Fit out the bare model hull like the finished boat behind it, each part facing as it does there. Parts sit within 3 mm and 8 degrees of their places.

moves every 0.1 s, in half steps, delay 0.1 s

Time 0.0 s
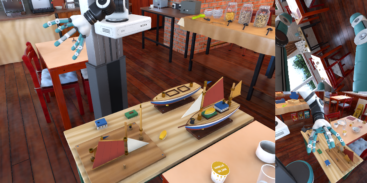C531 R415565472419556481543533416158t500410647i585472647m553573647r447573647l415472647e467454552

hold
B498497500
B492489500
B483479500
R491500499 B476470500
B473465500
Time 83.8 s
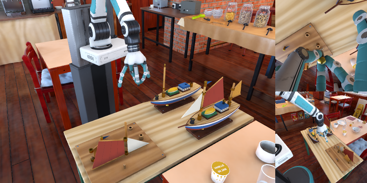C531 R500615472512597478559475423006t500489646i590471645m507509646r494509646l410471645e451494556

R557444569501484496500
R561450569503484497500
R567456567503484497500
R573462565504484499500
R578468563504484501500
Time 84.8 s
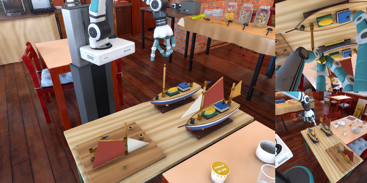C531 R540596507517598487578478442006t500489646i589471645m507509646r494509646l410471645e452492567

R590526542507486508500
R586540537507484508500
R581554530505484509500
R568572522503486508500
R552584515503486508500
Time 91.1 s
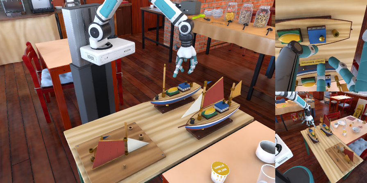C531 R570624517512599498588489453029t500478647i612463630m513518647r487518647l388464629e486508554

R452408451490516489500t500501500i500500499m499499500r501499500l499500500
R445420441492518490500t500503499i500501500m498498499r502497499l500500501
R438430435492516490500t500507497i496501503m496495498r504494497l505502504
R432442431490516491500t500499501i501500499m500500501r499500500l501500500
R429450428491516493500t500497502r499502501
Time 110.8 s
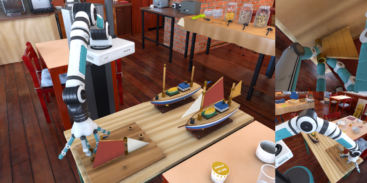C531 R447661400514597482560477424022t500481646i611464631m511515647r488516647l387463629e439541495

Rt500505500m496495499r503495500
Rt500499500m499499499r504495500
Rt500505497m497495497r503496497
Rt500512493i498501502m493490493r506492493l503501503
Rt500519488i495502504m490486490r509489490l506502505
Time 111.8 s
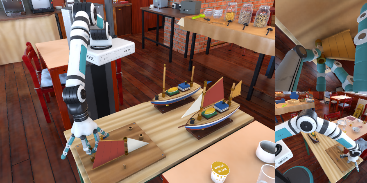C531 R447661401514597482560477424012t500486646i601467639m508512647r492512646l395466636e439541496

R501454502
R504446505
R508436510l504501502
R524424525l505502503
R540420541
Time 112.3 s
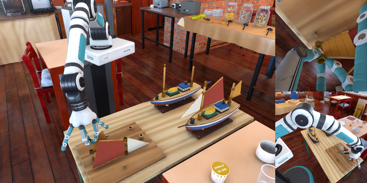C531 R447648401514597481560477424012t500486646i600468640m508511647r492511646l402468640e439533500

R556422554l505502502
R563430562
R569438566503500501500l503501501
R570446568l502501501
R573450571
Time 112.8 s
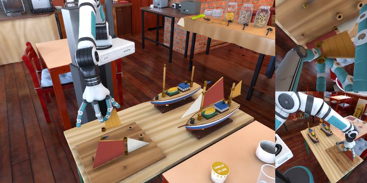C531 R461629413514597481560477424012t500486646i600468640m508511647r492511646l409471644e445515515

R574454573502500499500
R575456573
R575460573
R575462573504500501500
R576464574
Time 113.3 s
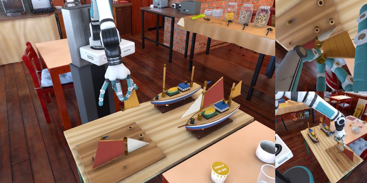C531 R483615434513597482560478423012t500486646i600468640m508511647r492511646l411471645e451504531

R576468574
R576468574502498499500
R576470574504498499500
R576472574m492485490r507488492
R578474574502500499500
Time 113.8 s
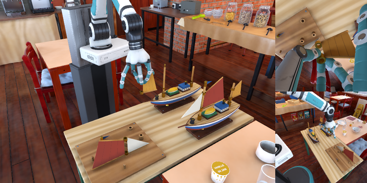C531 R505607454513598485561480423012t500486646i600468640m508511647r492511646l411471645e455498544

R579474576503500501500
R579476576504500501500
R578478574
R576480574
R577480576502500499500
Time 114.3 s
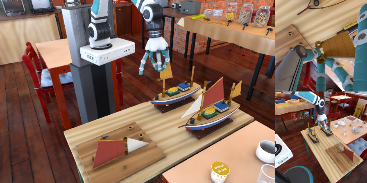C531 R527601474512598486561482423012t500485646i600468640m508511646r492511646l411471645e459496553

R579482576504500499500
R579486576
R578488574
R577488576502500499500
R577490576
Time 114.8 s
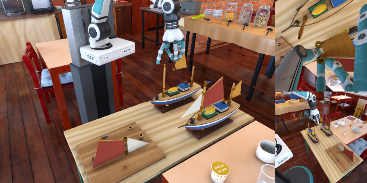C531 R547597493512598488560483422012t500485646i600468640m508511646r492511646l411471645e464497557

R577494576502498499500
R576500574
R578504574504500499500
R575512573
R570522568
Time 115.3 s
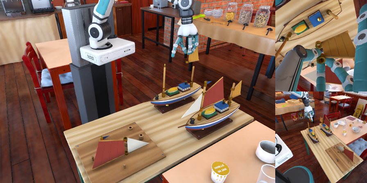C531 R571596515512599489561484422012t500485646i600468640m508511646r492511646l411471645e475500560

R549534552
R528538530
R510522511t500518488m493485490
R501506502
hold
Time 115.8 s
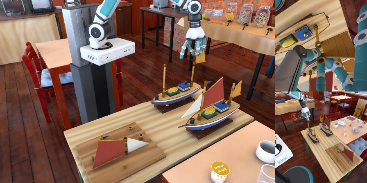C531 R583604527512599490561485422012t500485646i600468640m508511646r492511646l411471645e485505561

R496498499
hold
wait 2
R493496498
hold
hold
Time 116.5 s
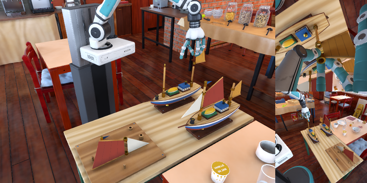C531 R583604527512599490561485422012t500486646i600468640m508511646r492511646l411471645e484505561

hold
R498498501500498500500
R498500501503496501500
R497502499503492501500
R499504498504490501500
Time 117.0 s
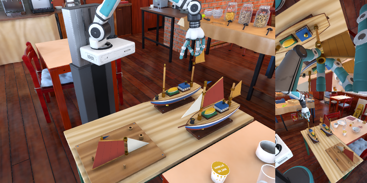C531 R583604527512599491562486423012t500486646i600468640m508511646r492511646l411471645e485505561

R498506501504490501500
R498506501
R498506501502496499500
R497506499
R496508499500500500500
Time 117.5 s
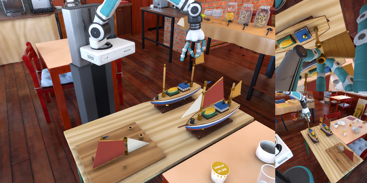C531 R583607527512599494567488427012t500486646i600468640m508511646r492511646l411471645e486506560

R496508499
R496506501
R497504499
R497504499
R497504499
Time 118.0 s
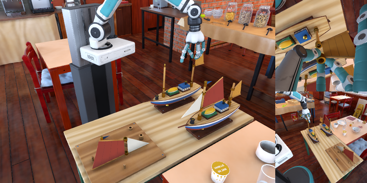C531 R583609527512599494567488427012t500486646i600468640m508511646r492511646l411471645e487506560

R496506501
R496508501
R496508501
R497508499
R497508499
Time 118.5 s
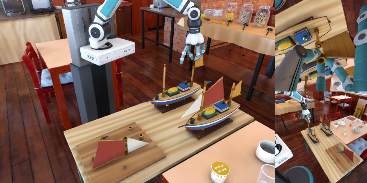C531 R583611527512599494567488427012t500486646i600468640m508511646r492511646l411471645e487507559

R497508499
R496508501
R496508501
R497508499
R497508499t501518489m493485491r507489493
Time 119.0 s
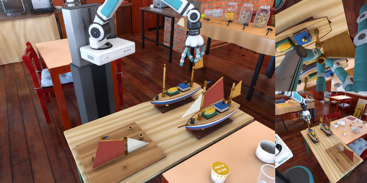C531 R583614527512599494567488427012t500486646i600468640m508511646r492511646l411471645e488508559

R496508499
R496508501
R498508501
R498508501
R496508499
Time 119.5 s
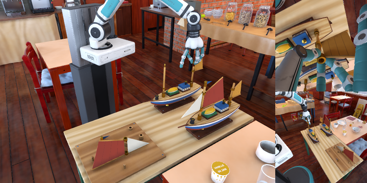C531 R583617527512599494567488427012t500486646i600468640m508511647r492511646l411471645e489508559

R496508499
R497506499t501518488m492485490
R498502501
hold
hold
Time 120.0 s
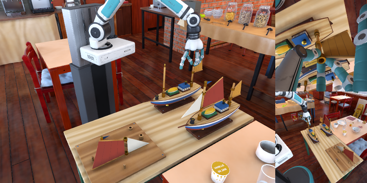C531 R583619527512599494567488427012t500486646i600468640m508511647r492511646l411471645e490509558

hold
R497500499
R497504499501502497500t501518489
R496508499
R496508499
R496508499t501518488
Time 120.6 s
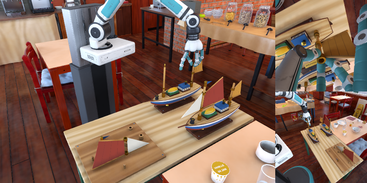C531 R583621527513599495566488426012t500486646i600468640m508511647r492511646l411471645e490509558

R497506499t501518488
R498506501t501518488
R496504501t501518488
R496504501t501518489m491485490
R497504499t501518489
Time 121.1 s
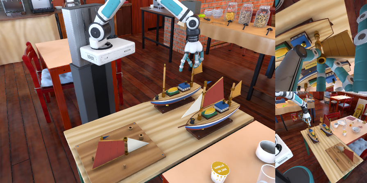C531 R583623527513599495566487426012t500486646i600468640m508511647r492511646l411471645e491510558

R497506499t501518489
R497508499t501518488
R496508501t501518488m492485490
R496508501t501518488
R498508501t501518489
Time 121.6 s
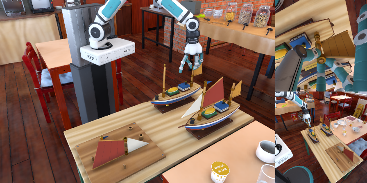C531 R583625527513599495566488426012t500486646i600468640m508511647r492511646l411471645e492511558

R498510501498500501500t502518489
R498508501t502518489
R498508501t502518489
R497508499t502518488
R497510499t502518488
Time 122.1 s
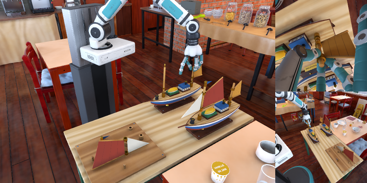C531 R583628527512599494567487426012t500486646i600468640m508511647r492511646l411471645e493512558

R498510501t502518488
R498508501t502518489
R498508501t502518489
R498508501t502518489
R496508501t502518489
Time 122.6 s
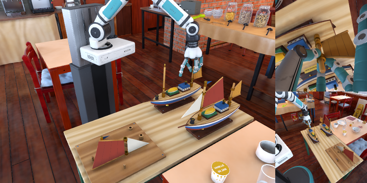C531 R583632527512599494567487426012t500486646i600468640m508511647r492511646l411471645e495513557

Rt502518488
Rt502518488
R497500499t502518488r506489493
Rt502518489
Rt501511494m495491494r504493496
Rt500502499m499498499r501499499
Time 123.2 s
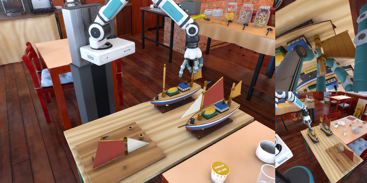C531 R583632527512599494567487426014t500485646i600468640m508512647r491512646l411471645e495513557

Rt500499500m501500500r500501500
Rm501500500
Rt500500499m501501500r499501500
Rt500499500
Rt500496500m502503500r497503500
Rt500491500i506498496m505508499r495506500l489496494
Rt500491500r495507500l487495492
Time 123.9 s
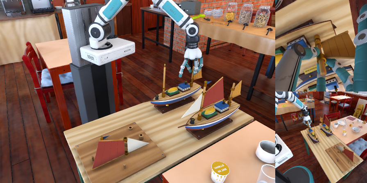C531 R583633527512599494567487426020t500481646i600468640m510514647r490514646l410471645e495513557

Rt500495500i510496492m504506500l487495492
Ri508497493l488496491
Rl491497493
Ri506498494l492498494
Ri504499497
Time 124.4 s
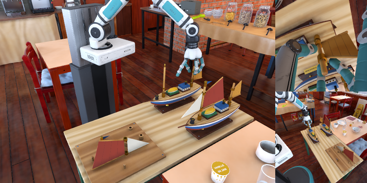C531 R583633527512599494567487426035t500474646i608465634m515521646r485520646l392465633e495513557

Rl497499497
Ri504499496
hold
R498488501
R498470501l498499498
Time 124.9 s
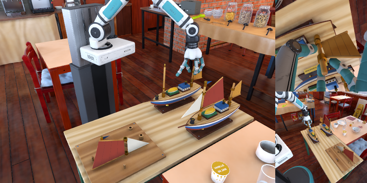C531 R583633527512599494567487426035t500474646i612464630m515521646r485520646l391465633e495513557

R496452501
R496440499500502500500
R495430498l496499496
R490416491499504498500
R482406481498506494500
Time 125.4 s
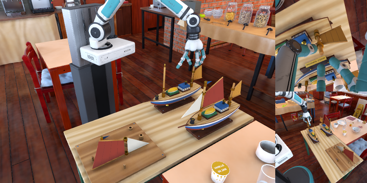C531 R583618526512599494566487426035t500474646i613464629m515521646r485520646l391465633e490509559

R468406465499506492500
R454418449500506494500
R443436436497506492500
R437456427495506493500
R431474421493506494500
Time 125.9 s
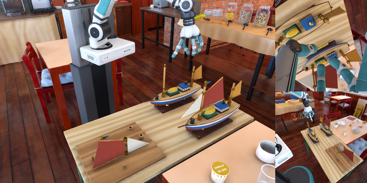C531 R572597514519598491560481422035t500474646i613464629m515521646r485520646l391465633e475500559

R428488420493506494500
R427498418492508495500
R429506417492508495500
R430514419490506497500
R428520420491506499500
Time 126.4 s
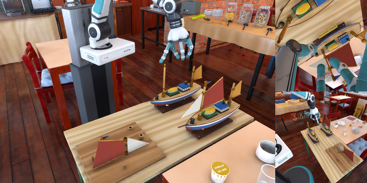C531 R556595494523596484555474420035t500474646i613464629m515521646r485520646l391465633e464496558

R428524420491508499500
R431526421494508500500
R431528423494508502500
R431532421495508504500
R431534423497506503500
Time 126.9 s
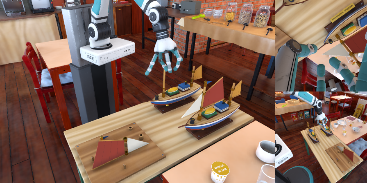C531 R535603470522595476549468419035t500474646i613464629m515521646r485520646l391465633e461497552

R433536422499506504500
R434536424501508508500
R436538423503508509500
R436540423505508509500
R436542423507506508500
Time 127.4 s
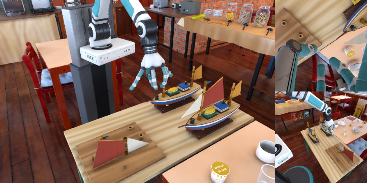C531 R519613451515596476546472416035t500474646i613464629m515521646r485520646l391465633e462502540

R437544425510506509500
R437544425512506510500
R437546425514506510500
R439548426514508508500
R440550428514508508500
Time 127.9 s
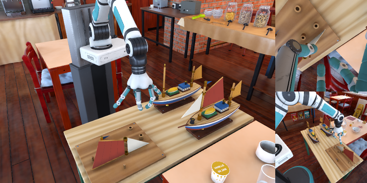C531 R500627428505599488542487410035t500474646i613464629m515521646r485520646l391465633e463514521

R443548431513506506500
R444548435510506505500
R452546443508506504500
R461542457505504502500
R475532471503502501500
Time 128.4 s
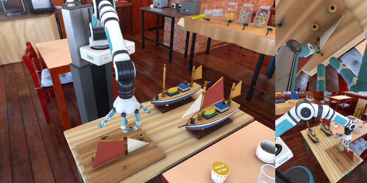C531 R486640411500600499537499407035t500474646i613464629m515521646r485520646l391465633e461534502

R487516488
hold
hold
hold
hold
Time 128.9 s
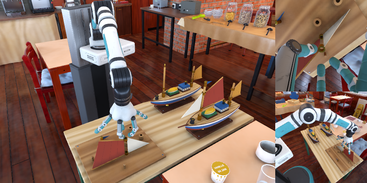C531 R483644408500600500537500407035t500474646i613464629m515521646r485520646l391465633e459540499

hold
R503498503
hold
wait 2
R499514503
R497528503
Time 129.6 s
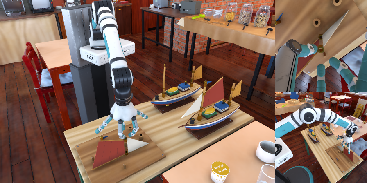C531 R484644408500600500537500407035t500474646i613464629m515521646r485520646l391465633e460540499

R497534503
R498528501t500501500m499499500r501499500
R499524503t500504500m497496500r502497500
R501518502500500500500
R501510502t500504500m497496500r503496500
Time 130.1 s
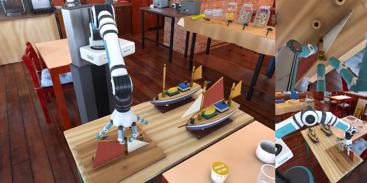C531 R484652408500600500537500407032t500476646i613464629m514520647r486520646l391465633e460544497

Rt500504500m497496500r503496500
R499498503t500504500m497496500r503496500
Rt500504500m497496500r503496500
Rt500504500m497495500r503496500
Rt500504500m497495500r503496500
